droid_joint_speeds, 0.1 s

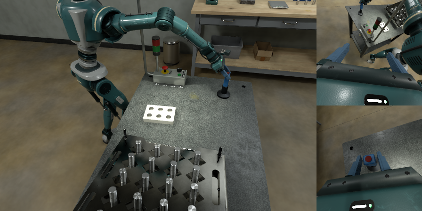R joints -54 114 -1 68 -111 25 92, 431 -760 154, 32 -61 -73, -89 -45 -1, 44. L joints 86 35 -49 88 -55 92 -31, 440 71 488, -20 -77 -61, -98 16 12, 110. Torso joints 439. Base. Camera -526 -1148 827, 51 53 -68, 69 -72 -5

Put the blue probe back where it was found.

[0.02, 0.00, -0.01, 0.01, -0.01, 0.01, 0.00, 0.53, 0.00, 0.00, 0.00, 0.01, 0.00, 0.00, 0.00, 0.00, 0.000, 0.000, 0.000, 0.00]
